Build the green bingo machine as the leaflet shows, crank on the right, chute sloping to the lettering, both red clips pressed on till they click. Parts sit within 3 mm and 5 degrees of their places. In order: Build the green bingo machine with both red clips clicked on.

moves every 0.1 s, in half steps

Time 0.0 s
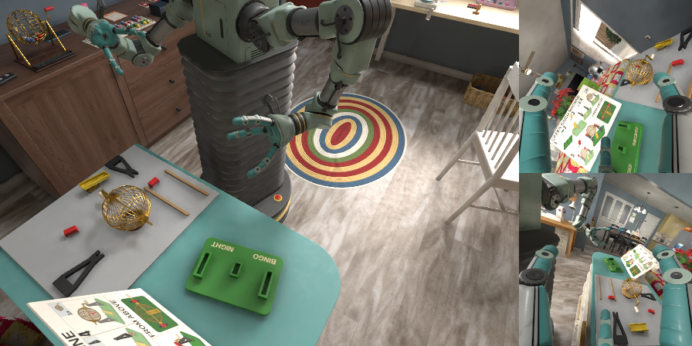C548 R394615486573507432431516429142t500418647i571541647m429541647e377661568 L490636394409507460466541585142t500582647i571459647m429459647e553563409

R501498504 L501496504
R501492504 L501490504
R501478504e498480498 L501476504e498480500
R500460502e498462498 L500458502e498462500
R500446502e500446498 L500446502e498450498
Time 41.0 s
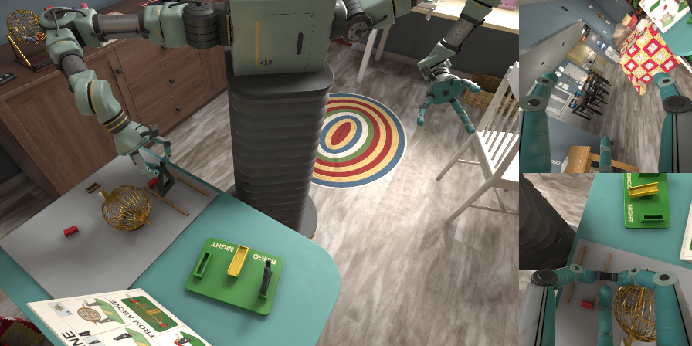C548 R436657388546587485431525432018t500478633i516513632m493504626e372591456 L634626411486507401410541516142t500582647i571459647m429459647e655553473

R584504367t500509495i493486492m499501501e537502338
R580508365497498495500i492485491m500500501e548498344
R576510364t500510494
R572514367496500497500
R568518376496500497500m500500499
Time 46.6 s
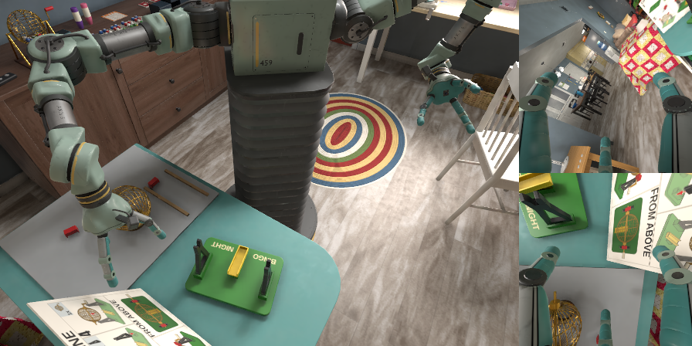C548 R426660332516596475414502450142t500421647i570541647m430541647e390587411 L634626411486507401410541516142t500582647i571459647m429459647e655553473

R372482529489548537500t500497499
R394482576487550528500t500498499
R431482619485546514500
R463486642487538502500
R492490653489530492500
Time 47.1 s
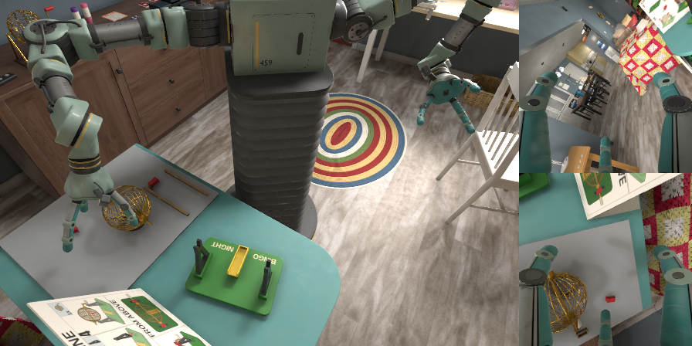C548 R405657348489594466403483482142t500418646i571541646m429541646e379587429 L634626411485507401410541516142t500582647i571459647m429459647e655553473

R506492654492526488500
R513494647492524486500
R515498639494522487500
R512502620496518487500
R510508600496516489500e495528593
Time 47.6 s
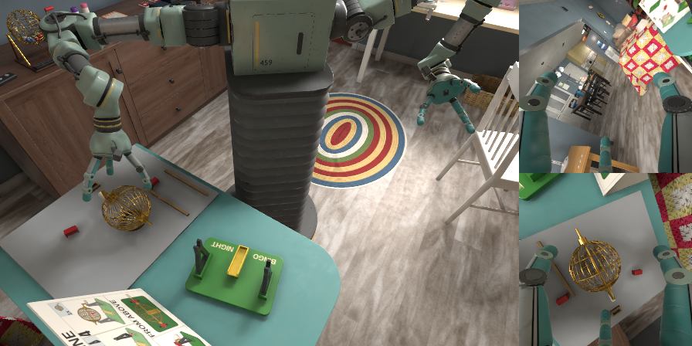C548 R408657381492592462400492502142t500418646i571541646m429541646e372593458 L634626411486507401410541516142t500582647i571459647m429459647e655553473

R506514568498512491500
R504518542499508494500
R501514518
hold
hold
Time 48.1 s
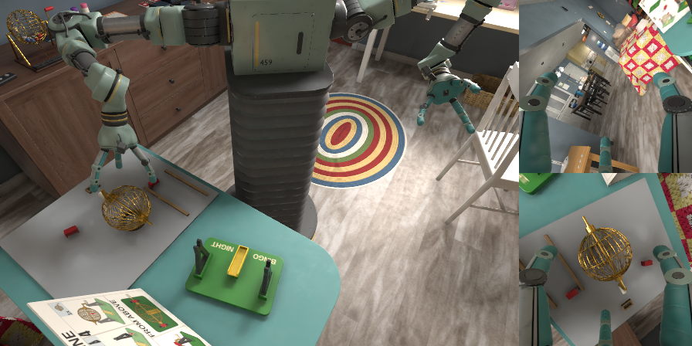C548 R409659388493592462400495507142t500418646i571541646m429541646e372596467 L634626411486507401410541516142t500582647i571459647m429459647e655553473

hold
hold
hold
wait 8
R498508498
R499520494
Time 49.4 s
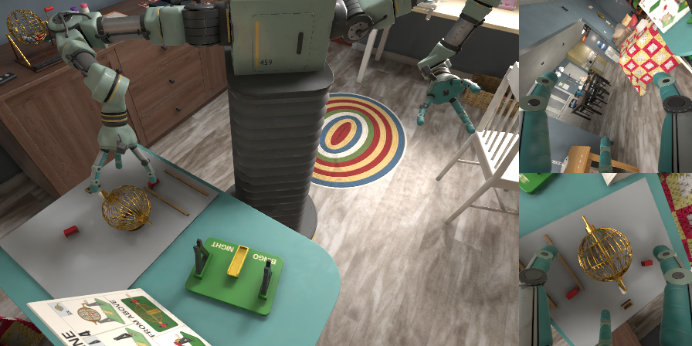C548 R409660388493592462400495506142t500418646i571541646m429541646e372596467 L634626411486507401410541516142t500582647i571459647m429459647e655553473

R497538485
R496554479
R495566471498500500500
R495574471
R495568473498500498500
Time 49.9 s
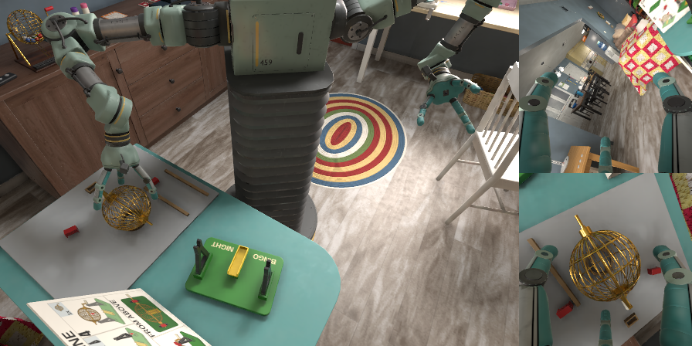C548 R408673382493592461400495507142t500418646i571541646m429541646e372595459 L634626411486507401410541516142t500582647i571459647m429459647e655553473

R496558477
R497542483
R500528490
R499514496
hold
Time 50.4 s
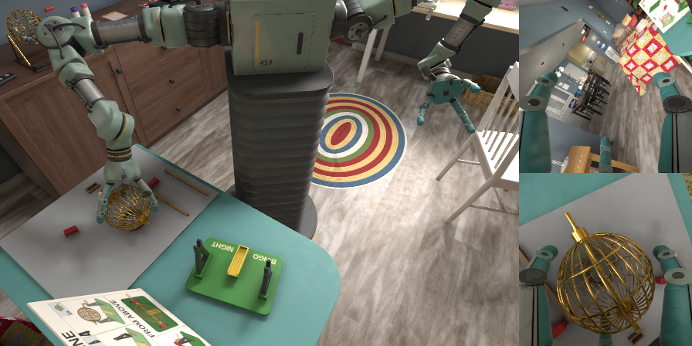C548 R407681379494592461400496507142t500418646i571541646m429541646e373594451 L634626411486507401410541516142t500582647i571459647m429459647e655553473

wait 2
Rt500505500i496498500m504497500
Rt500513500i489494500m511493500
Ri489494500m511494500
Rt500508500i494496500m503499500
Rt500501502i495497502m505498502
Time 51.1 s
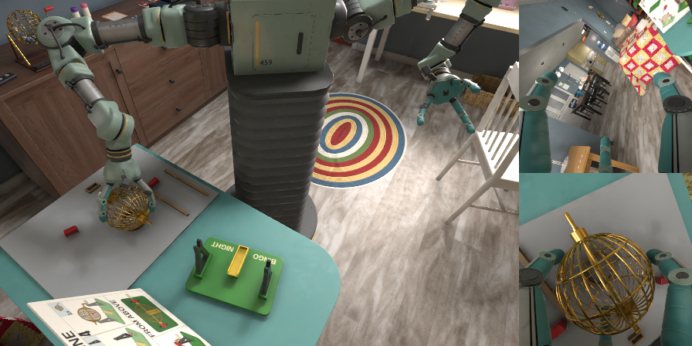C548 R407682379494592461400496507127t500428646i562536646m438536646e373594451 L634626411486507401410541516142t500582647i571459647m429459647e655553473

Rt500508503i486491504m515491504
Rt500516503i477486503m524486503
Ri477487503m522487502
R502498502t500516502m521488502
R502494502
R502488502
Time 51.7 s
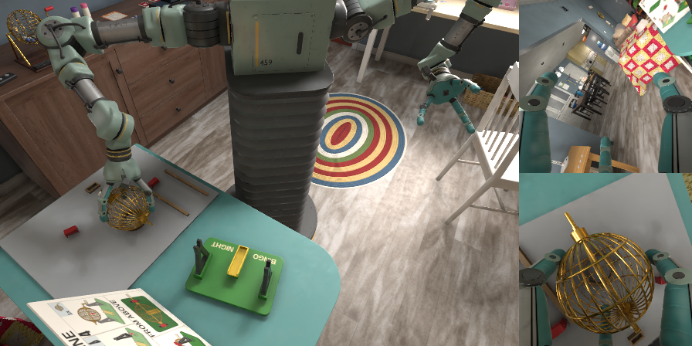C548 R407681379494592461400496507124t500429648i561535648m440535648e373594451 L634626411486507401410541516142t500582647i571459647m429459647e655553473

R500478502i478487502
R500468502
R500460502
R500456502
R500460502
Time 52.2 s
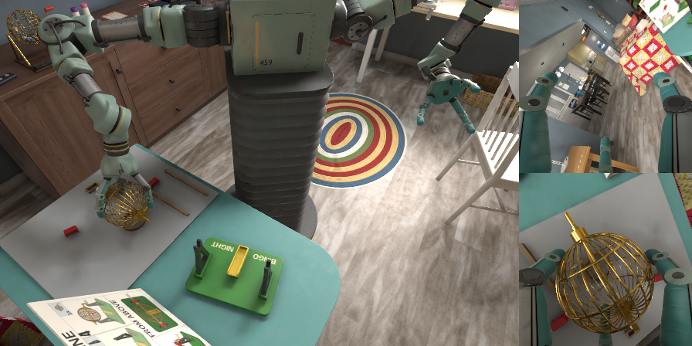C548 R407676379494592461400496506124t500429648i561535648m440534648e373594454 L634626411486507401410541516142t500582647i571459647m429459647e655553473

R500464500
R500474500
R500480502
hold
Ri479486502
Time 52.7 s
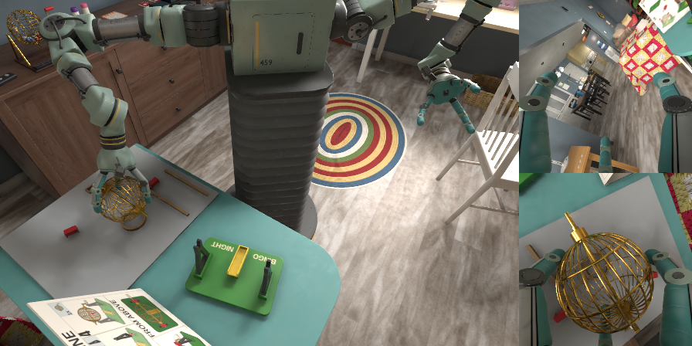C548 R407670379494592461400496506124t500429648i561535648m440534648e372594456 L634626411486507401410541516142t500582647i571459647m429459647e655553473

R502496502
hold
hold
R507482497500498500500
R516464491
R541444477500496502500
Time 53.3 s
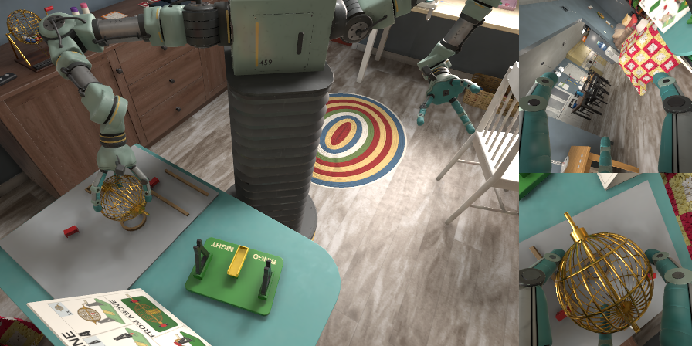C548 R408668378494592461400496506124t500429648i561534648m440534648e372594456 L634626411486507401410541516142t500582647i571459647m429459647e655553473

R564434463502494502500
R594428444503492505500
R613426432505492505500
R626428426503490505500
R628432424503490505500
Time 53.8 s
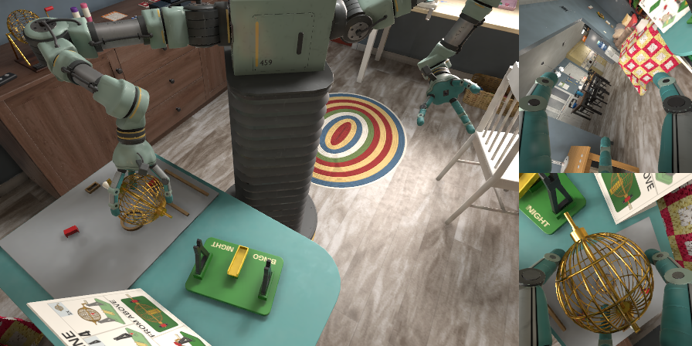C548 R430653364494593463400493500124t500429648i561534648m440534648e378587432 L634626411486507401410541516142t500582647i571459647m429459647e655553473

R630438425503488505500
R630442423503488505500
R634448423502488502500
R636458424500486500500
R638476426496484497500i479486502m520487502
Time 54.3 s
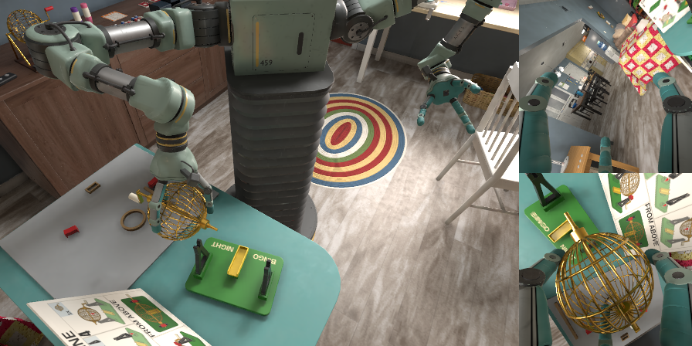C548 R458642346495593465401491490124t500429648i561534648m440534648e398578403 L634626411486507401410541516142t500582647i571459647m429459647e655553473

R637498430495482495500
R625534442489482492500
R608564453488482490500
R579584470487486492500
R550584481491490492500
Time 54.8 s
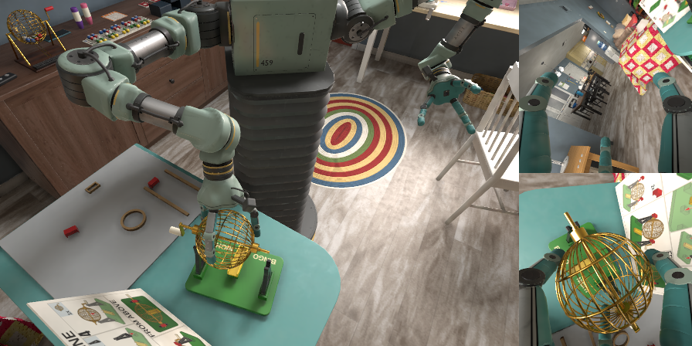C548 R483652334504591459402494479124t500429648i561534648m440534648e416584387 L634626411486507401410541516142t500582647i571459647m429459647e655553473

R524568492
R509550498496498497500
R502526500
hold
hold
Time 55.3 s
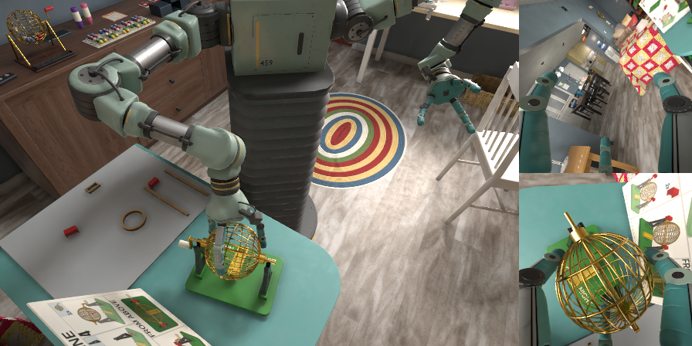C548 R485661333505590457403495477124t500429648i561534648m440534648e419591385 L634626411486507401410541516142t500582647i571459647m429459647e655553473

Rt501516502i480485502
hold
hold
hold
R495496503
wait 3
R497498504
R495500503502500502500
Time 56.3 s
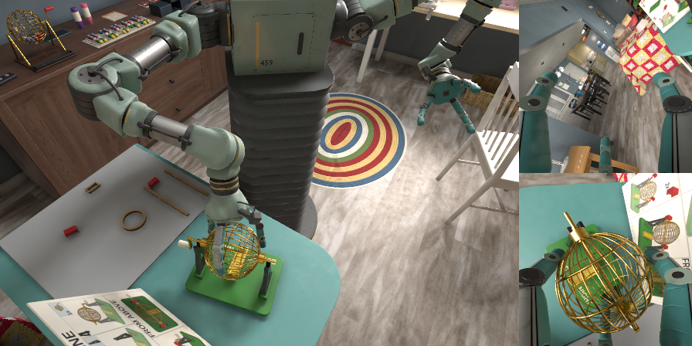C548 R485661333505590457403495477124t500428648i561534648m440534648e419591385 L634626411486507401410541516142t500582647i571459647m429459647e655553473

R495504503502502502500
R495506503502502502500
R497508504
R497510504
R498510502
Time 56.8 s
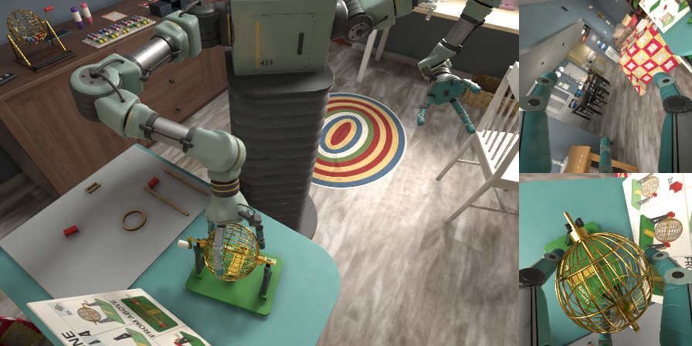C548 R485663334504591458403494478124t500428648i561534648m440534648e419592385 L634626411486507401410541516142t500582647i571459647m429459647e655553473

R498510502t501517502i479485502m519487502
R498510502
R497510504
R497508504
R498508502
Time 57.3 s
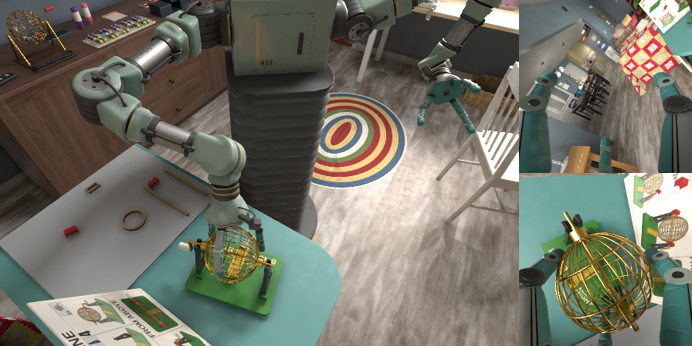C548 R485666334504591458403494478124t500428648i561534648m440534648e420594385 L634626411486507401410541516142t500582647i571459647m429459647e655553473

R498508502
hold
R499502504
hold
hold
